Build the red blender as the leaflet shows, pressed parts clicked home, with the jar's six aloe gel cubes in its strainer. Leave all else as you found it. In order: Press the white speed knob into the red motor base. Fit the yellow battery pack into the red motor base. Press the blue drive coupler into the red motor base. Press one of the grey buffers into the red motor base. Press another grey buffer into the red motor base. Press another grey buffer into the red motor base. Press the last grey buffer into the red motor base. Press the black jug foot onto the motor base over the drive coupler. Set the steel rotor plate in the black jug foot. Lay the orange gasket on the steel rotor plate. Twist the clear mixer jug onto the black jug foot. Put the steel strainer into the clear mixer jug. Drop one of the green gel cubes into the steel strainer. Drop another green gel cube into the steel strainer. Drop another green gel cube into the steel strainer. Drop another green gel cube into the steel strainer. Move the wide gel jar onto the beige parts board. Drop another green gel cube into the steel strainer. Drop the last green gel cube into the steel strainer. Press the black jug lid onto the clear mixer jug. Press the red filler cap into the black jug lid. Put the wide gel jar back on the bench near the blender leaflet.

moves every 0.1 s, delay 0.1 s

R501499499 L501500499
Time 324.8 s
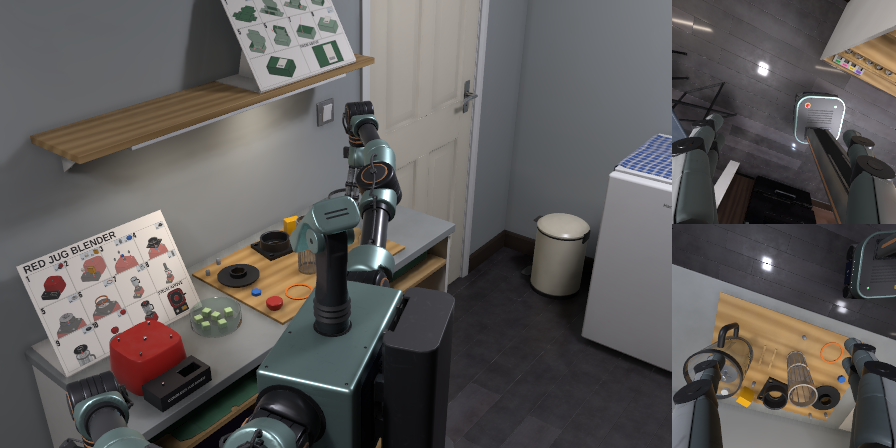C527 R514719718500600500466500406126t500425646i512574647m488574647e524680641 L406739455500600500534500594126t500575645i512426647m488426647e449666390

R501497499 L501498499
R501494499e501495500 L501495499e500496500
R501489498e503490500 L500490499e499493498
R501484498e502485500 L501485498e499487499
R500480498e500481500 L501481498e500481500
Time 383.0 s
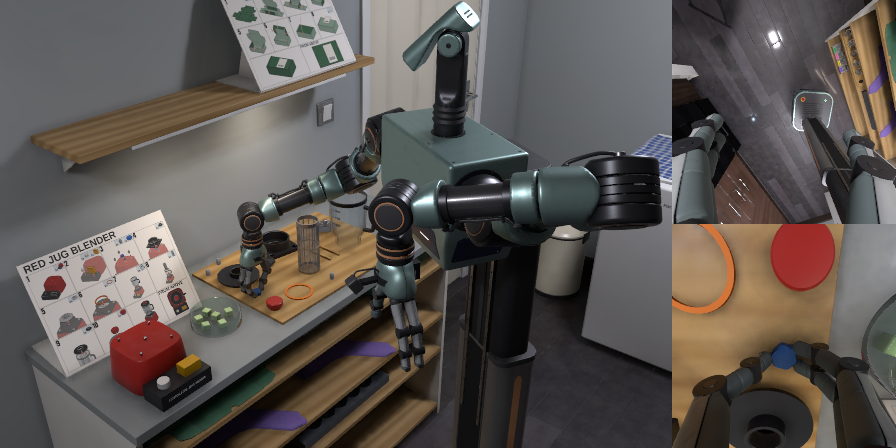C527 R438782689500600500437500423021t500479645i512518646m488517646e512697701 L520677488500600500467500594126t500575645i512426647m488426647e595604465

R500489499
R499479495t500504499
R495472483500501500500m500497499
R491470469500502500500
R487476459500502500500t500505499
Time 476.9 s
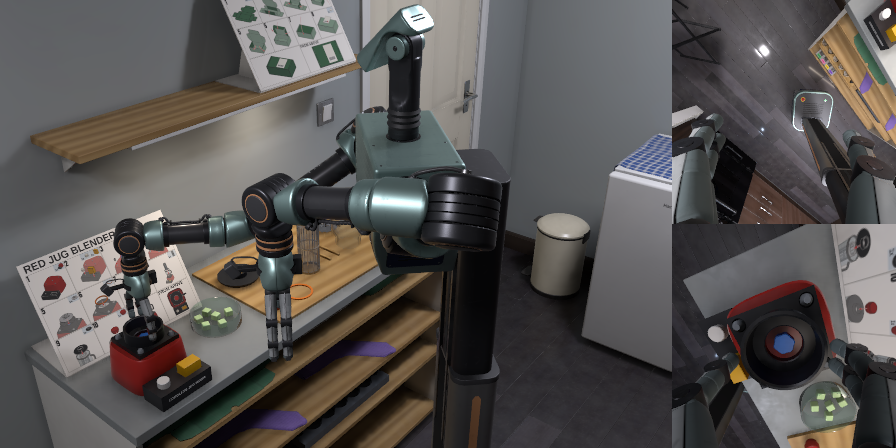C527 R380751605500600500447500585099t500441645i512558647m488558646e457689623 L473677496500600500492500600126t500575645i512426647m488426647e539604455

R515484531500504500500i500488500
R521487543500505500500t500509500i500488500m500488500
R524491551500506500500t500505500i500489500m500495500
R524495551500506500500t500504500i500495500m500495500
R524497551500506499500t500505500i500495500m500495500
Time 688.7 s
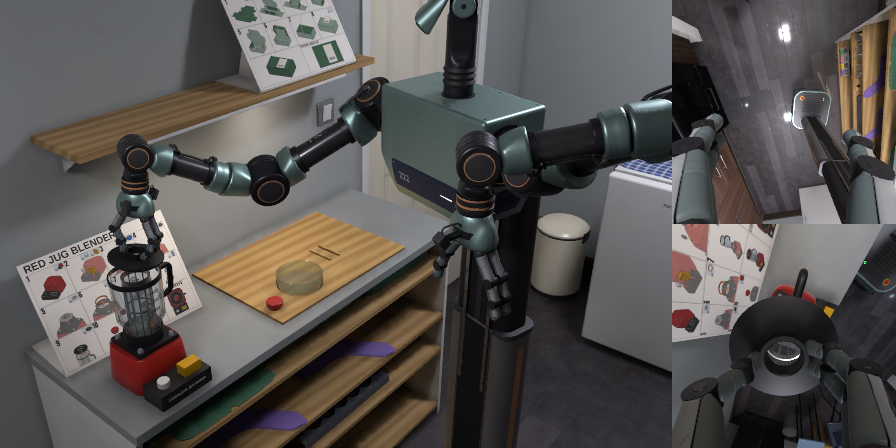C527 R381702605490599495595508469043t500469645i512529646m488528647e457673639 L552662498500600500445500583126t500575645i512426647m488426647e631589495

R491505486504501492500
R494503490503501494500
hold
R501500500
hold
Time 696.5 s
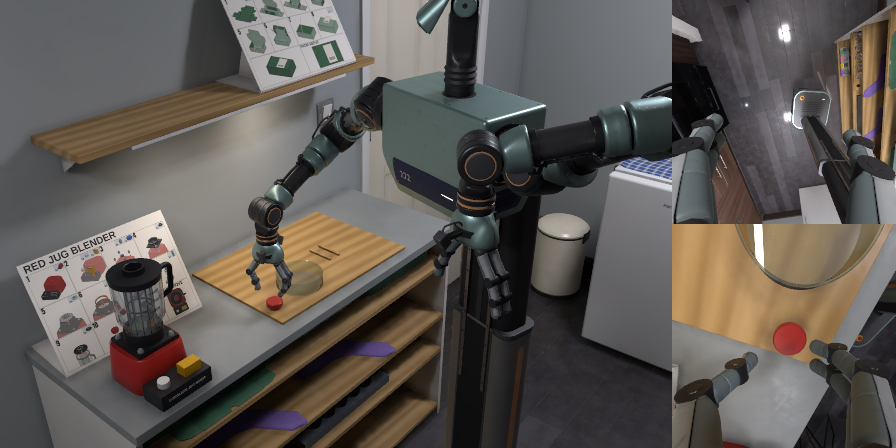C527 R451770670499600499594500467057t500462645i512536647m488536647e502671715 L552662499500600500445500583126t500575645i512426647m488426647e630588495

hold
hold
hold
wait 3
R500498500
hold
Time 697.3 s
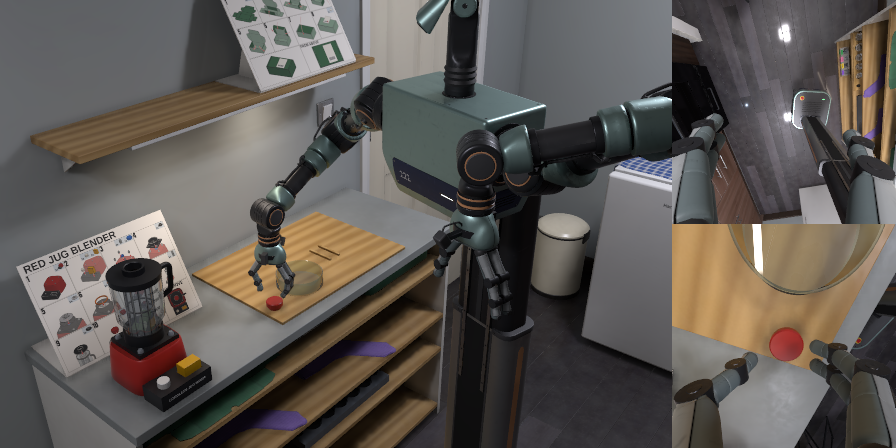C527 R451770671500600500595500467057t500462645i512536647m488536647e503671716 L552662499500600500445500583126t500575645i512426647m488426647e630588495

R501499500
hold
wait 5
R501509500
R502519499501500500500
R503523499
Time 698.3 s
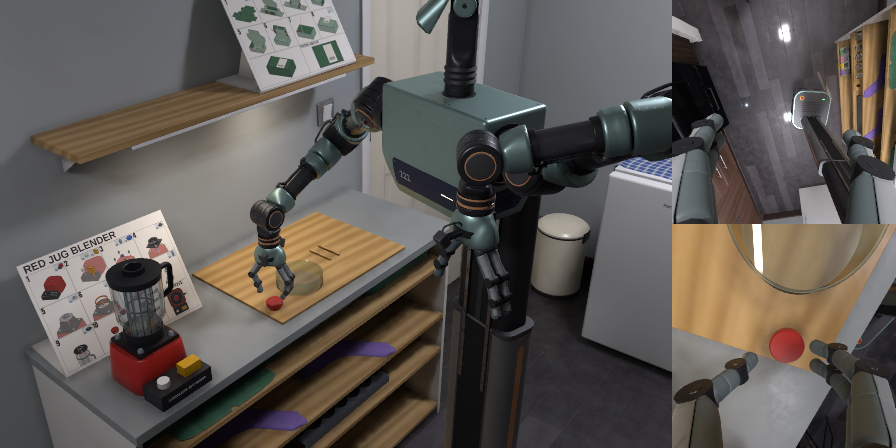C527 R452774670500600500595500467057t500462645i512536647m488536647e506677713 L552662499500600500445500583126t500575645i512426647m488426647e630588495

R502520500
R501512500
hold
hold
hold
Rt500505500i500495500m500495500
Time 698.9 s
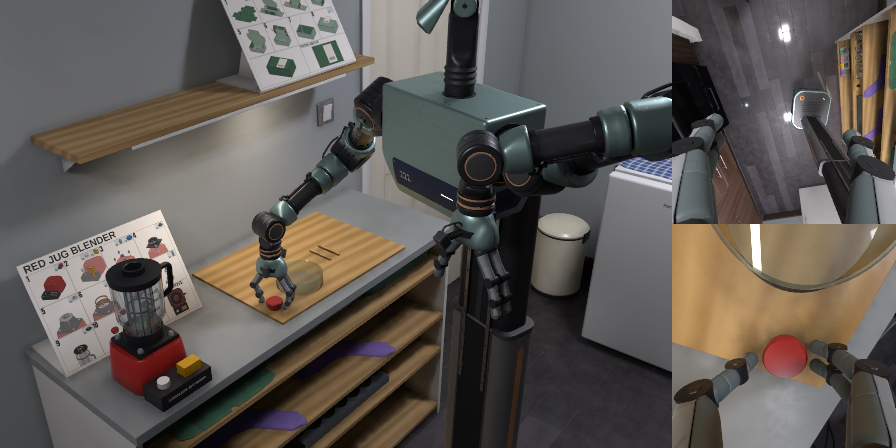C527 R452780670500600501595500467057t500462645i512536647m488536647e509683709 L552662499500600500445500583126t500575645i512426647m488426647e630588495

hold
Rt500505500i500495500m500495500
Rt500505500i500495500m500495500
Rt500505500i500495500m500495500
Rt500505500i500495500m500495500
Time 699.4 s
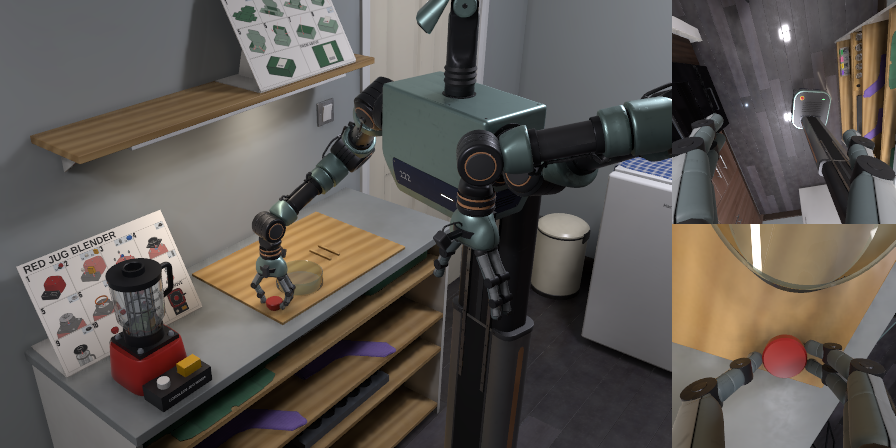C527 R452780670500600501595500467044t500469646i512530647m488530647e509683709 L552662499500600500445500583126t500575645i512426647m488426647e630588495

Rt500500499i500499500m500495500
Rt500508498i500494499m500494499
Rt500524492i500482495m500483495
Rt500538483i500471489m500472489
R499494498t500540480i500467487m500468487
R496483495499501500500t500540479i500466486m500467486
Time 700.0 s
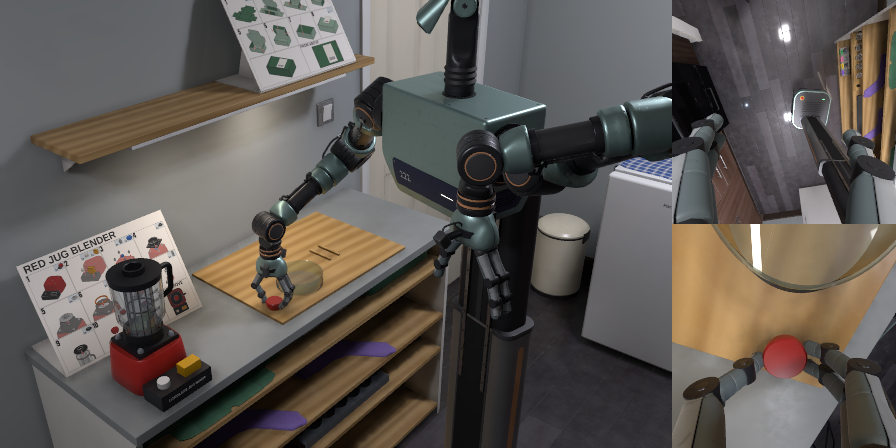C527 R452780670500600501595500467038t500472645i512528647m488527647e509683709 L552662499500600500445500583126t500575645i512426647m488426647e630588495

R490471489498501501500
R482463481497502502500t500539480
R477458475497502503500
R474456473498502504500
R473455473498502504500
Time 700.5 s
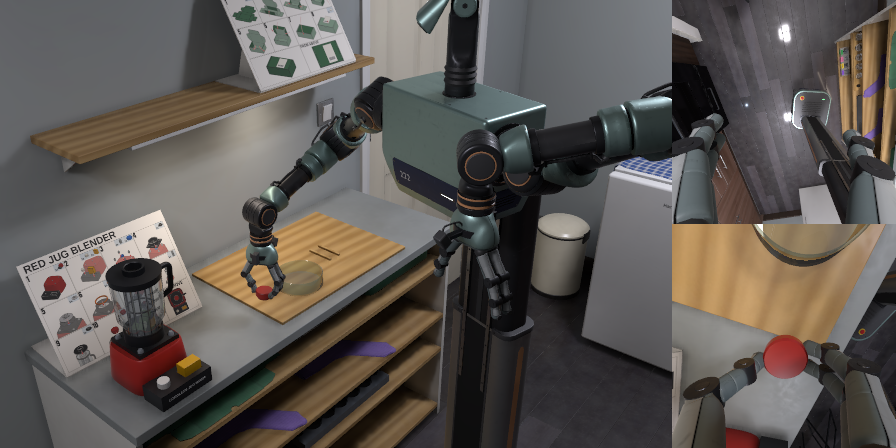C527 R445765662497600497594502465038t500473644i512528646m488527646e501675712 L552662499500600500445500583126t500575645i512426647m488426647e630588495

R473455472497502503500
R474457473497502502500
R474457473497502501500
R474456472497502502500
R475457473498502503500
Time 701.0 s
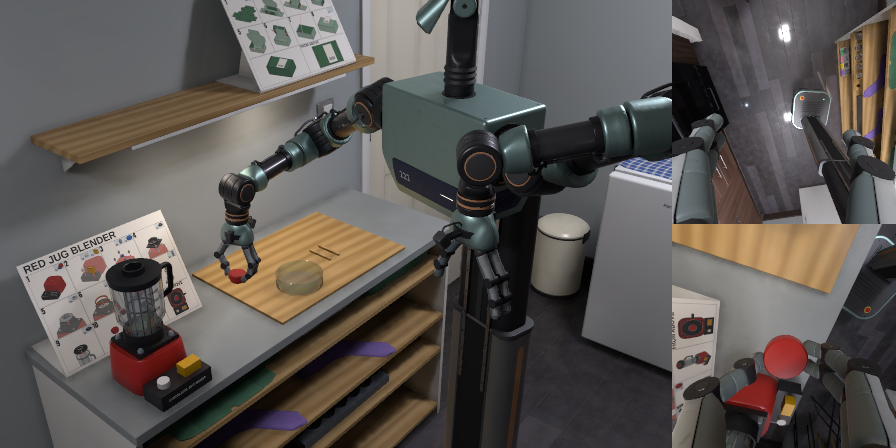C527 R429739646492599492592504461038t500473644i512528646m488527646e487674706 L552662499500600500445500583126t500575645i512426647m488426647e630588495

R476457473498502504500
R475457473498502505500
R473457472499501507500
R471458472499501508500
R468463473500500507500
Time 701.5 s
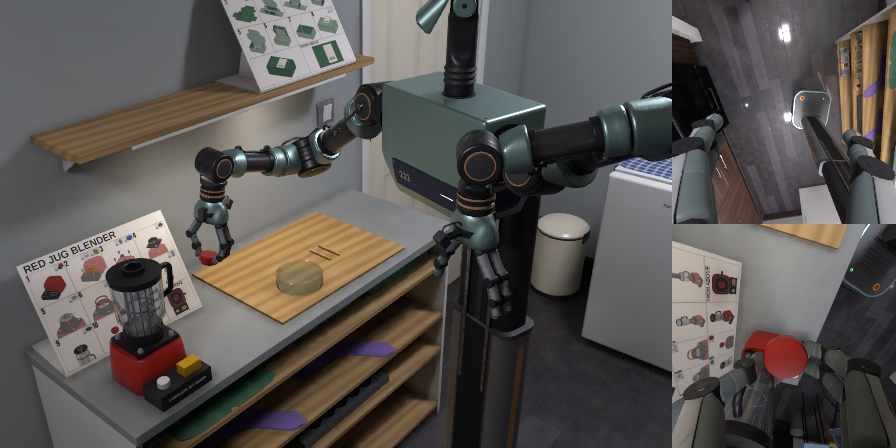C527 R414716631483598489590511458038t500473644i512528646m488527646e477684687 L552662499500600500445500583126t500575645i512426647m488426647e630588495

R463465472501499507500
R460472472503498503500
R456479471504497498500
R459487472504496494500
R468495478504497492500
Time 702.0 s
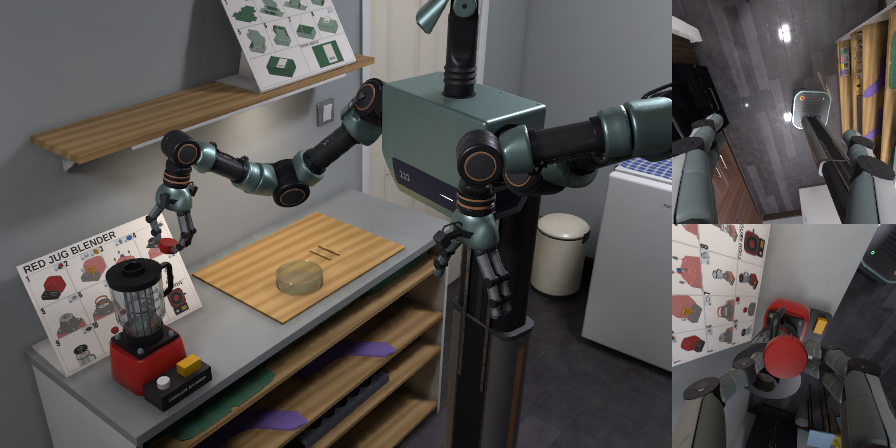C527 R395702617479597492591516461038t500473644i512528646m488527646e466685658 L552662499500600500445500583126t500575645i512426647m488426647e630588495

R475499483504498491500
R478501486504499491500
R480501487504499492500
R484501490503499493500
R491501494502500495500
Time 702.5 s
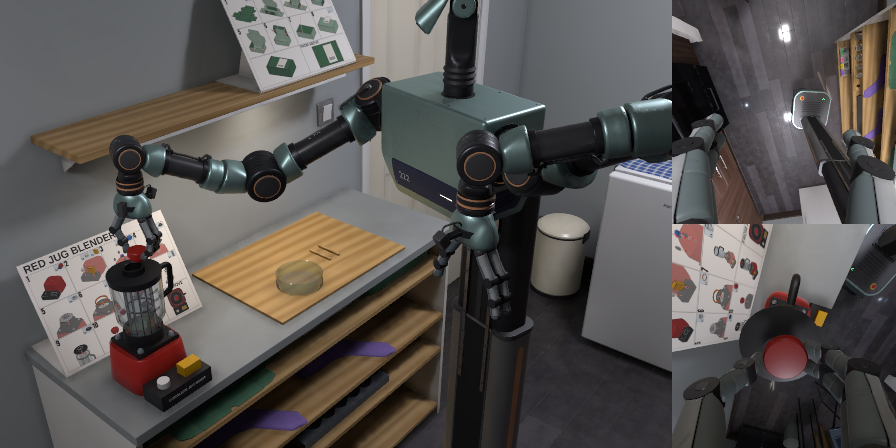C527 R381701606496600498594503465038t500473644i512528646m488527646e454667634 L552662499500600500445500583126t500575645i512426647m488426647e631589495

R497500498
hold
hold
hold
hold
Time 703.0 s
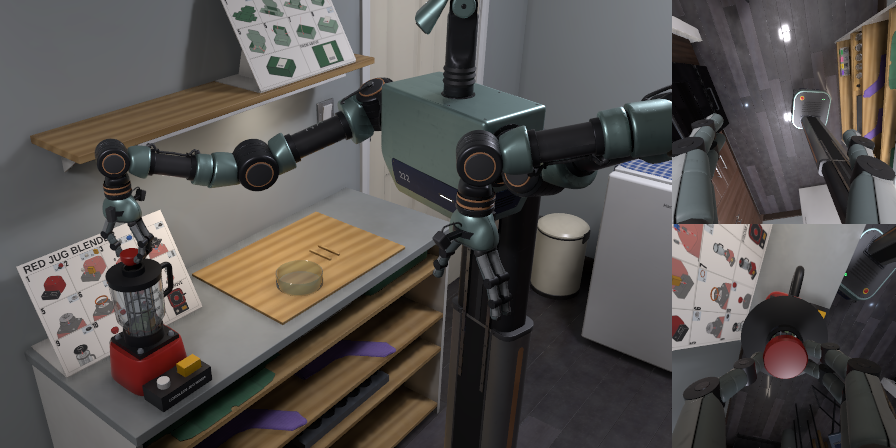C527 R378702604500600500594500465038t500473644i512528646m488527646e452659630 L552662499500600500445500583126t500575645i512426647m488426647e631589495

hold
R502499502
R502499502
hold
hold
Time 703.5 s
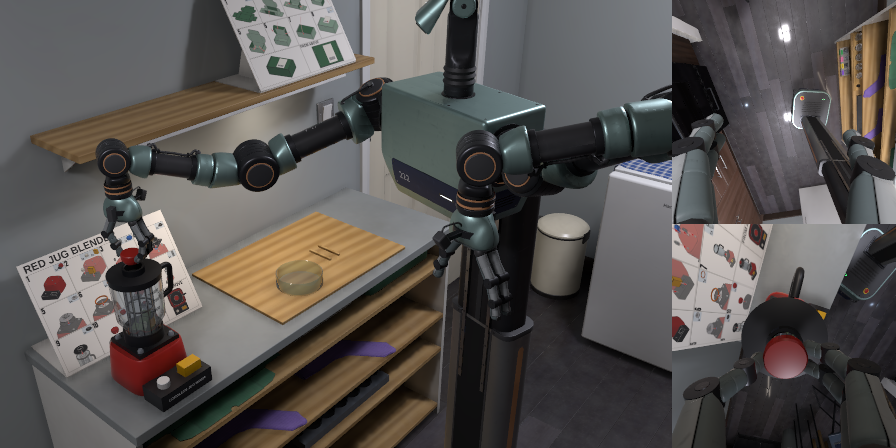C527 R378702605500600500594500465038t500473644i512528646m488527646e452660631 L552662498500600500445500583126t500575645i512426647m488426647e631589495

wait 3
Rt500538482
hold
R501501501
R500506500
R500511500
R501513500
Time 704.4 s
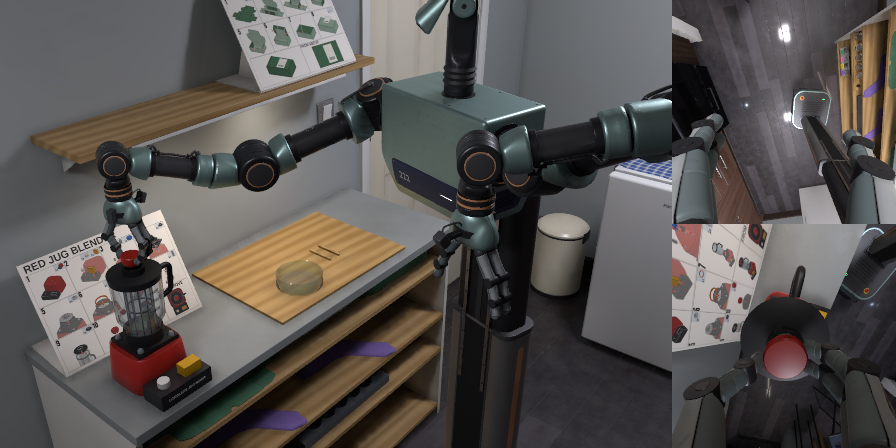C527 R378704604500600500594500465038t500473644i512528646m488527646e452660631 L552662499500600500445500583126t500575645i512426647m488426647e631589495

R501511501
R501506501
hold
hold
hold
R501502501t500542477i500465485m500465485
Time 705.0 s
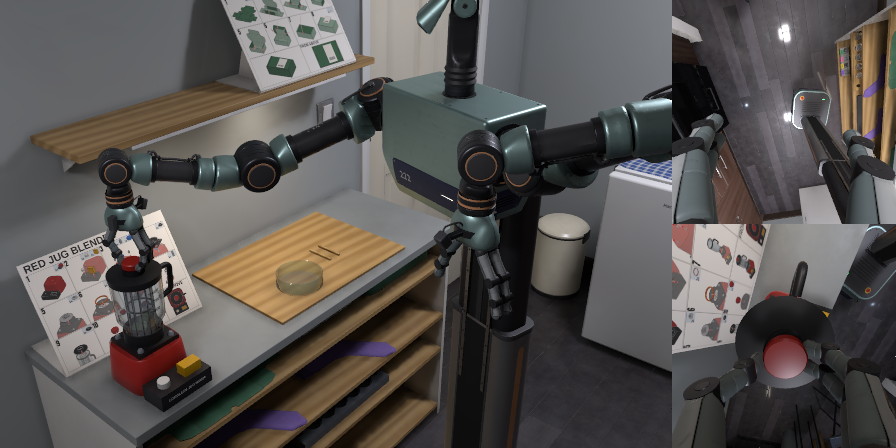C527 R378707604500600500594500465038t500473644i512528646m488527646e452660630 L552662498500600500445500583126t500575645i512426647m488426647e631589495

R501504501
R501507501
R501510501
R501513501
R500515501
R500518501i500464485
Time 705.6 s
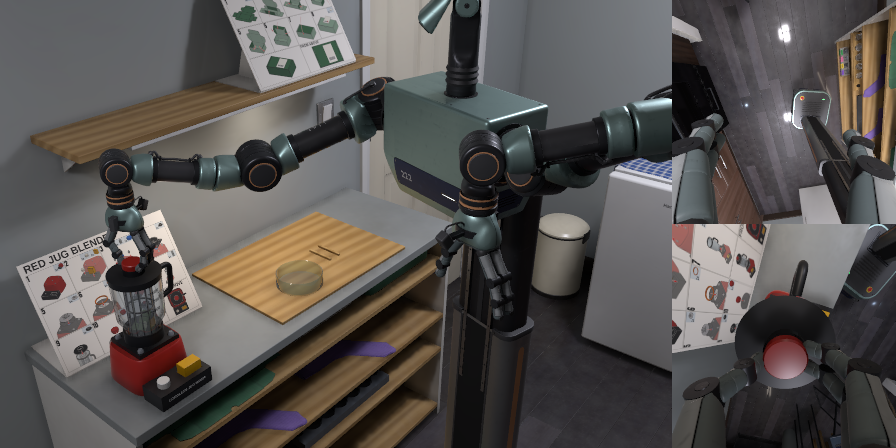C527 R378708604499600500594501465037t500473644i512528646m488527646e452660630 L553662498500600500445500583126t500575645i512426647m488426647e630588495

R500520501
R500522501i500464486
R500522501501499500500
hold
hold
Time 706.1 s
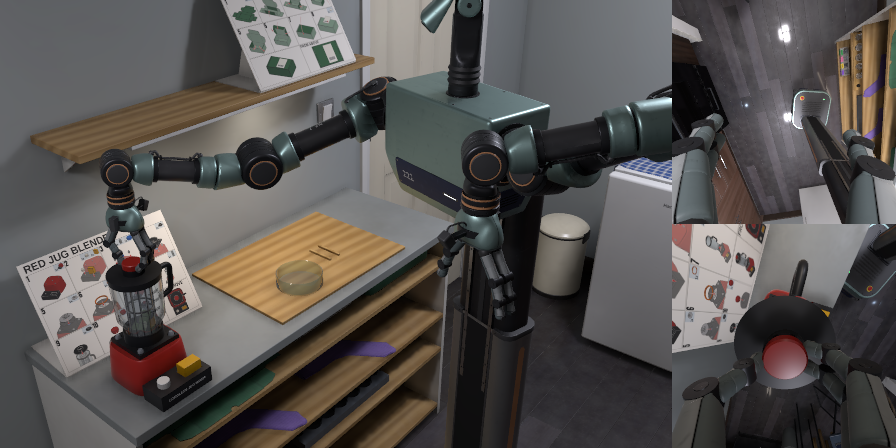C527 R378708604499600499594501465037t500472644i512528645m488526646e452660630 L554662498500600500445500583126t500575645i512426647m488426647e630588495

R500514501t500539480i500468488m500469488
R500507501t500519494i500485496m500485496
R500506501t500499500i500500501m500500501
R500505501t500498500i500501500m500501500
R501498501t500497500i500502500m500502500
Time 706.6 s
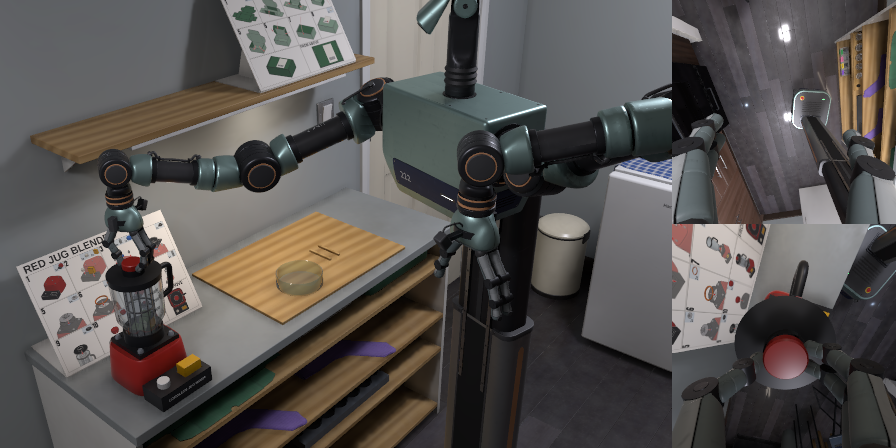C527 R378708604500600500594500466041t500471644i512530646m488528646e452661630 L552662498500600500445500583126t500575645i512426647m488426647e630588495

R501489501t500497500i500503500m500503500
R500483501t500497500
R500482502t500498500
R502489502m500503500
Rt500499501
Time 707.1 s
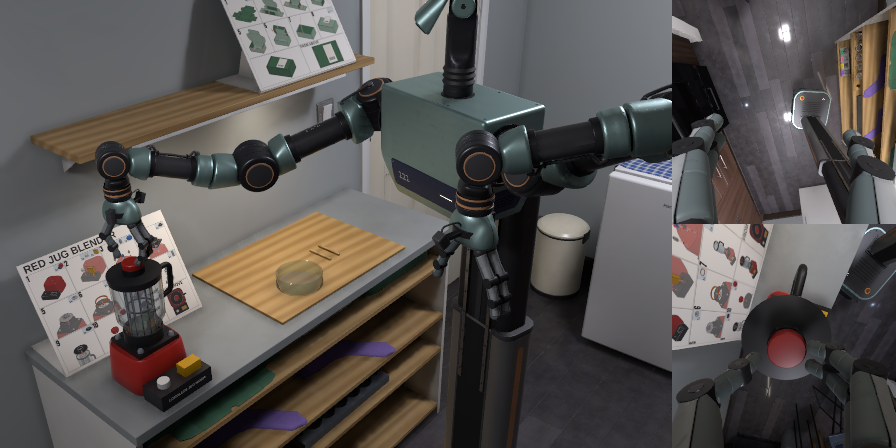C527 R378702604500600500594501466048t500467644i512532646m488531646e452660630 L552662498500600500445500583126t500575645i512426647m488426647e631589495

Rt500498501i500501500
Ri500501501
hold
hold
R501492501
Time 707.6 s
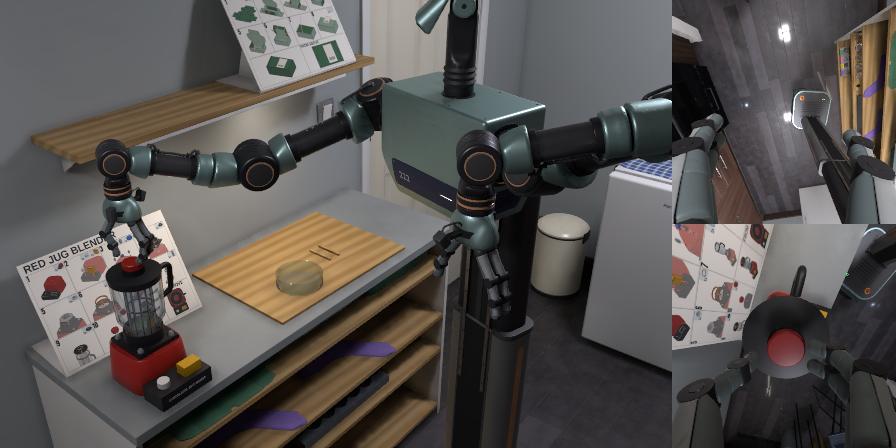C527 R378702604500600500594500466051t500465645i512534647m488533646e452659630 L552662498500600500445500583126t500575645i512426647m488426647e631589495

R502485501
R502488502
hold
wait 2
Rt500495500i500505499m500505500
Rt500487500i500513499m500513500
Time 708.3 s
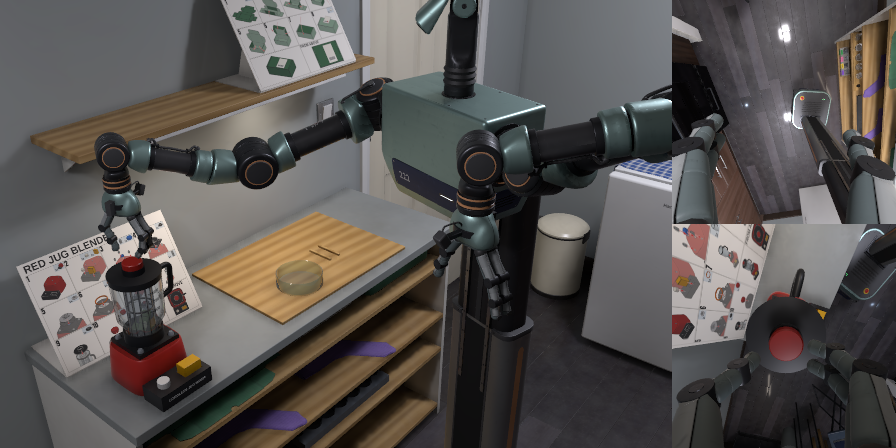C527 R378699604500600500594501466051t500465645i512534647m488533646e451658630 L552662498500600500445500583126t500575645i512426647m488426647e631589495

Rt500479500i500521500m500521500
Rt500475500i500525500m500526500
Rt500474500i500527500m500524501
Rt500476497i500527496m500527496
Rt500475491i500527490m500527490
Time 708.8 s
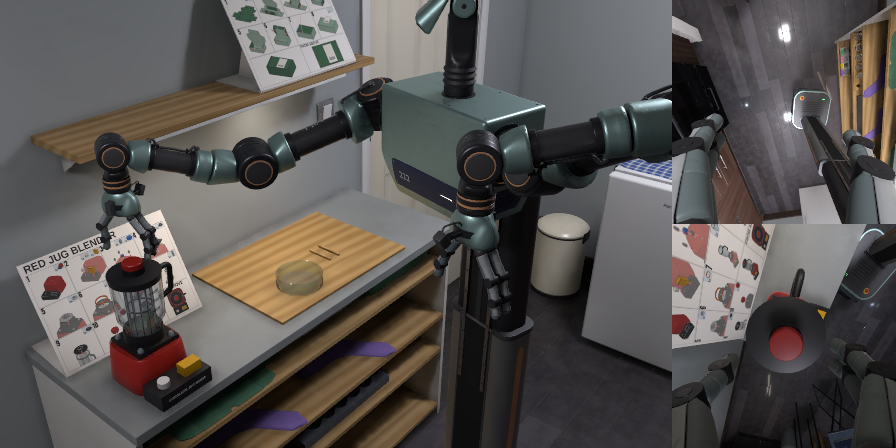C527 R378699604500600500594501466108t500437646i512562647m488561647e451658630 L552662498500600500445500583126t500575645i512426647m488426647e631589495

Rt500474485i500527485m500529485
Rt500474482i500524485m500525485
hold
Rt500498498i500496503m500496503
R505494501498502502500t500512509i500488507m500488507
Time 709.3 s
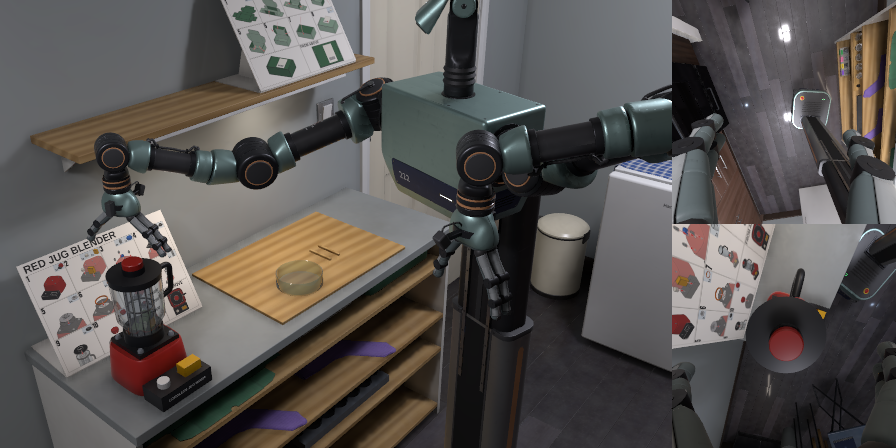C527 R378699604500600500594501466126t500398627i512600630m488601630e451658630 L552662498500600500445500583126t500575645i512426647m488426647e631589495

R510488502496505506500
R515485504494507509500
R519483505492509511500
R522482504491510512500
R522482504490510513500
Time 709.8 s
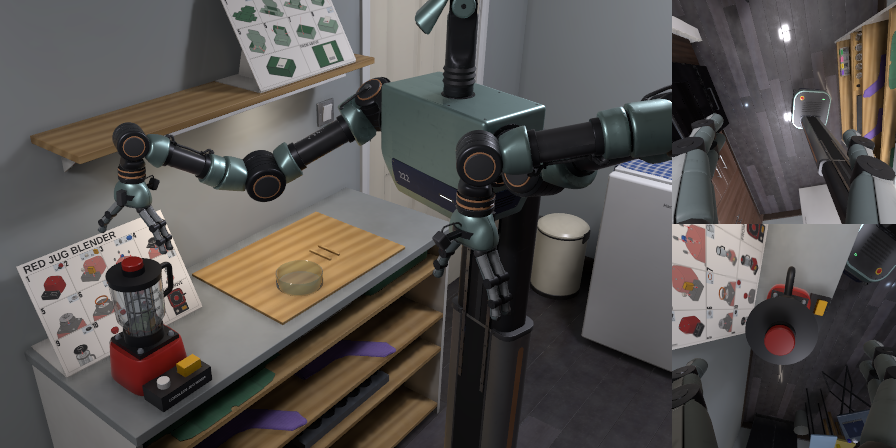C527 R384692605485598491589510455126t500411636i512588637m488588638e457674641 L552662498500600500445500583126t500575645i512426647m488426647e631589495

R527483505488513513500
R534485505486516511500
R541489506484518509500
R547496506483521504500
R546503506485520499500
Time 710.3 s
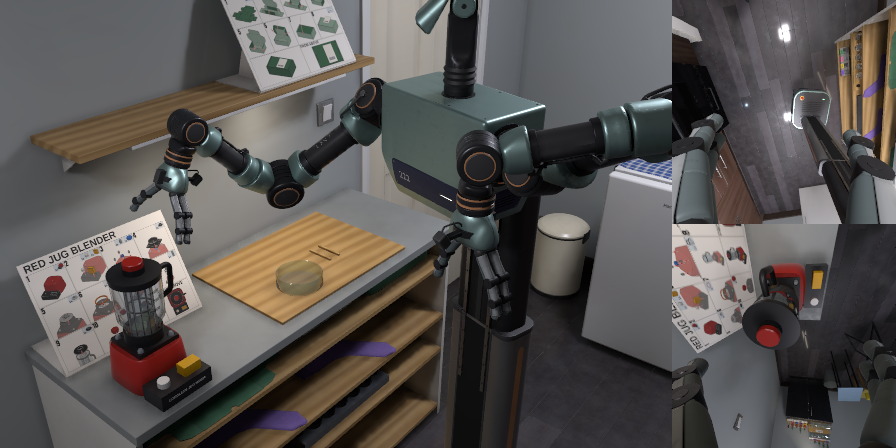C527 R398685607462590478572514432126t500411637i512588637m488588638e466685660 L552662498500600500445500583126t500575645i512426647m488426647e631589495

R536506504489515497500
R523506503493510497500
R509503501
R502500500499501498500
hold
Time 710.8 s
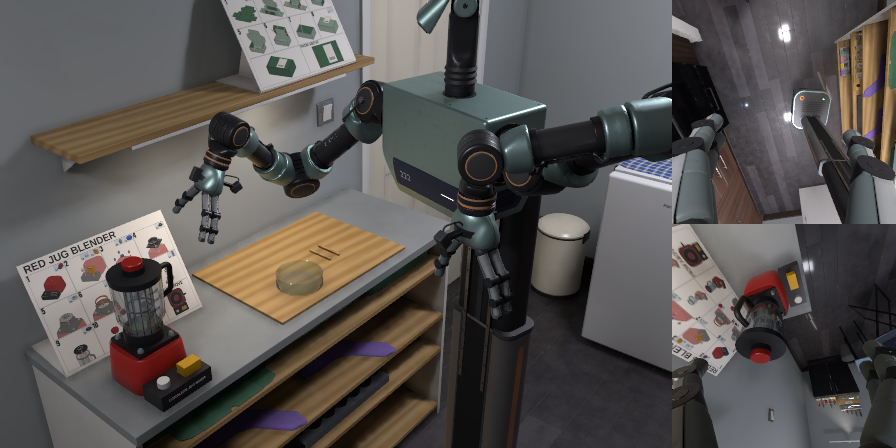C527 R414687609458586473554499416126t500411637i512588637m488588638e473687676 L553662499500600500445500583126t500575645i512426647m488426647e630588495

hold
hold
hold
R501499502
hold
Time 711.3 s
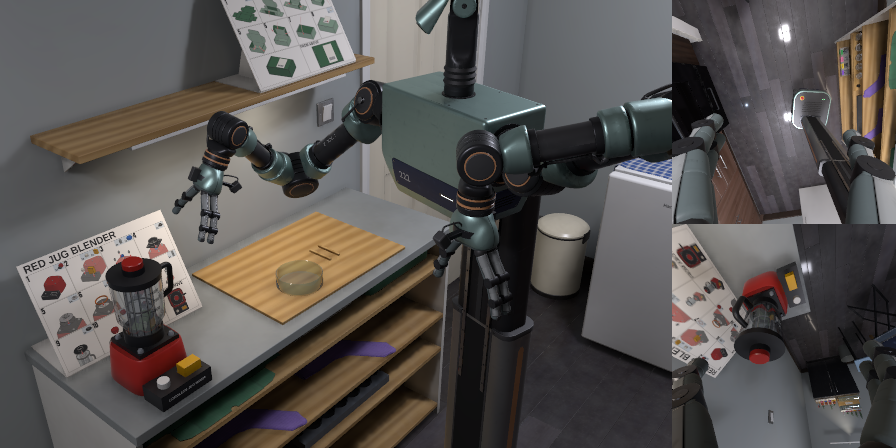C527 R414687609459587472554498416126t500411637i512588637m488588638e473686676 L552662499500600500445500583126t500575645i512426647m488426647e630588495

hold
R501499501
hold
hold
B499495492
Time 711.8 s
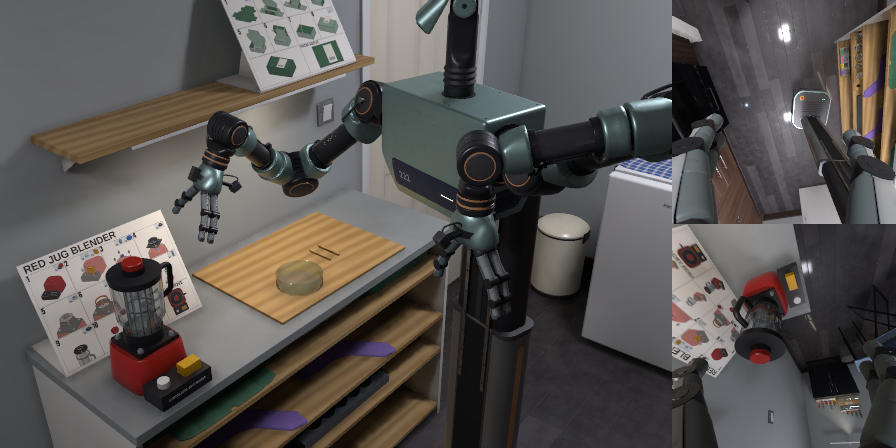C527 R414687609459587472554498416126t500411637i512588637m488588638e473686676 L552662498500600500445500583126t500575645i512426647m488426647e630588495

B497484476
B493472458
R497501508499500500500 B491464445
B490461440
B492465446
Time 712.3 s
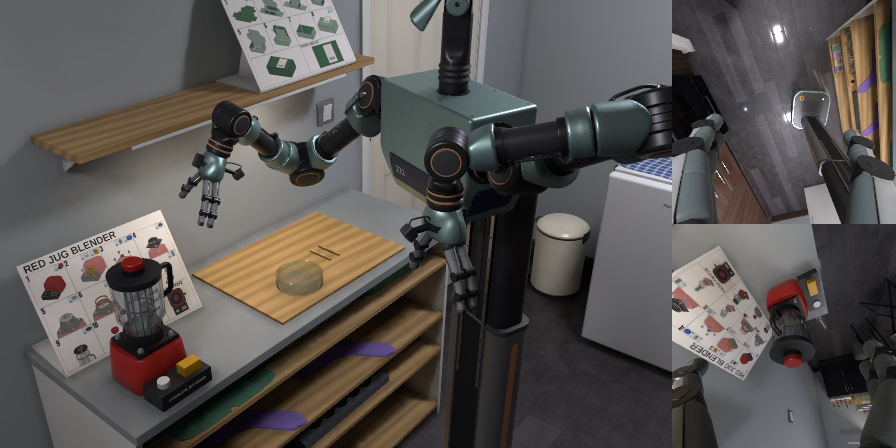C527 R412687634456587478544499410126t500411637i512588637m488588638e477686698 L538663509500600501454499589126t500575645i512426647m488426647e614587499

B493473458
B496484475
hold
hold
hold
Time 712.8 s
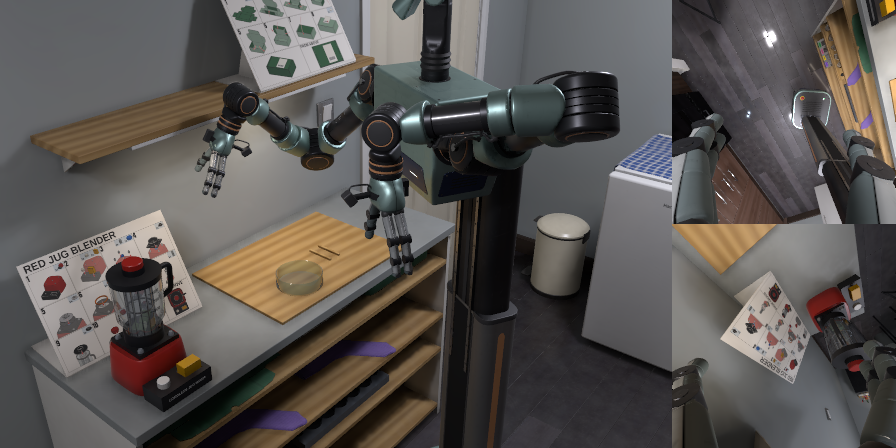C527 R412687669453587482533498405126t500411637i512588637m488588638e485687719 L520662529500600500466500594126t500575645i512426647m488426647e596590505

hold
hold
hold
hold
hold
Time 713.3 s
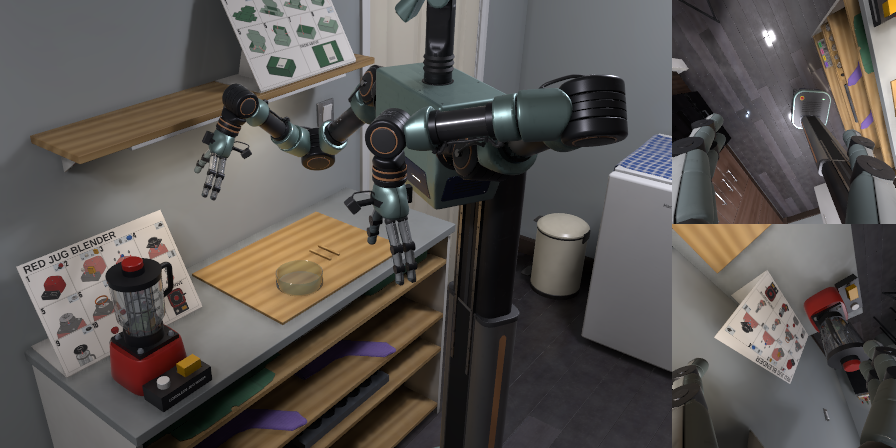C527 R412687668454587483532498405126t500411637i512588637m488588638e485686720 L521662528500600500466500594126t500575645i512426647m488426647e596588506

hold
hold
R507507503500502498500
R514518510499504496500
R522529515498506494500
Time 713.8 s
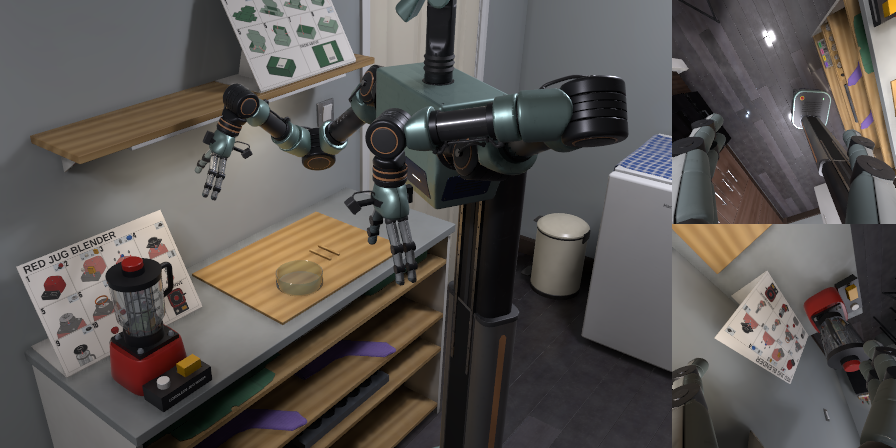C527 R414690668455588484531498405126t500411637i512588637m488588638e488685723 L521662527500600500466500594126t500575645i512426647m488426647e596588506

R529536518498508492500
R532540518499509491500
R532541517499509491500
R531541516499509491500
R531542517499510491500
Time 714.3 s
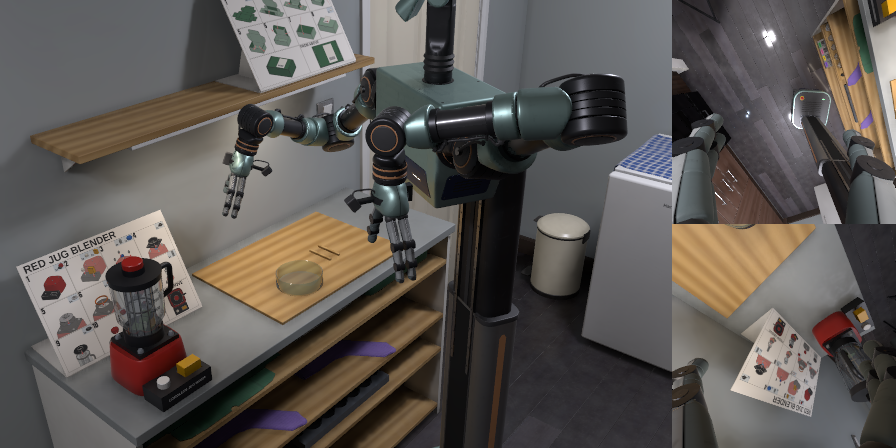C527 R427708676465593487517493402126t500411637i512588637m488588638e499679738 L521662528500600500466500594126t500575645i512426647m488426647e596588506

R531542518500510491500
R531542518500510491500
R531540518500510491500
R532541518500510491500
R532541517501510492500
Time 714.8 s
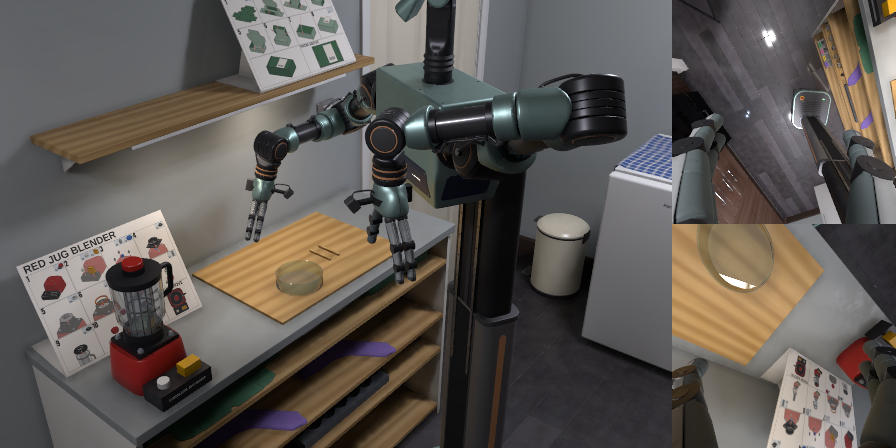C527 R445733687480598492495491401126t500411637i512588637m488588638e512670749 L521662528500600500466500594126t500575645i512426647m488426647e596588506

R532542517501510492500
R532542517502510492500
R531541517502510492500
R529538516502509493500
R526535515502508493500
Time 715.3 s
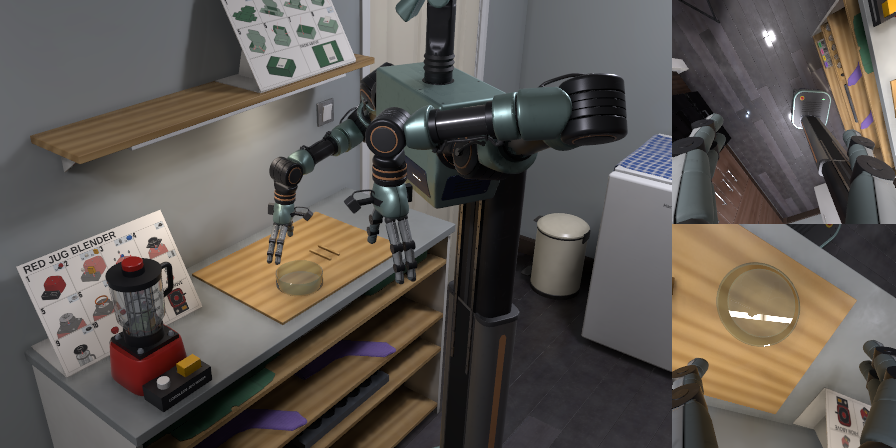C527 R461755696493600498476496403126t500411637i512588637m488588638e526678746 L521662528500600500466500594126t500575645i512426647m488426647e596588506

R521526511502506495500
R514518507501505497500
R507508503
R503502502500501499500
hold
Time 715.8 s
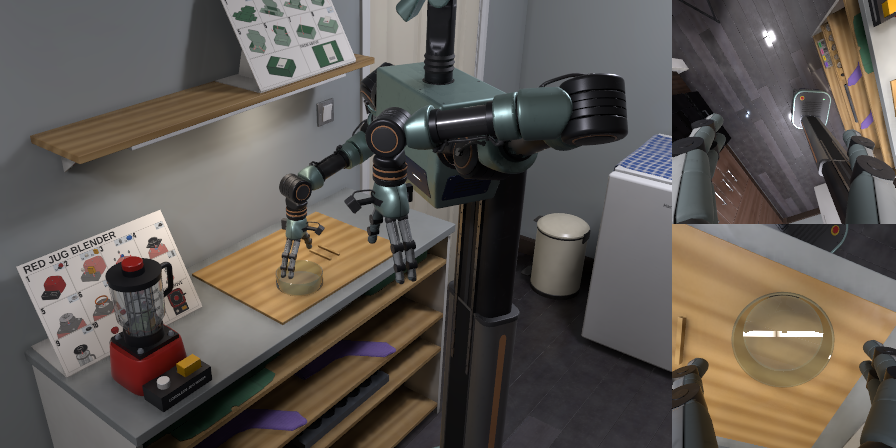C527 R469766700500600500467500406126t500411637i512588637m488588638e532682743 L521662528500600500466500594126t500575645i512426647m488426647e596588506

R500499500
hold
hold
hold
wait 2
R500507501
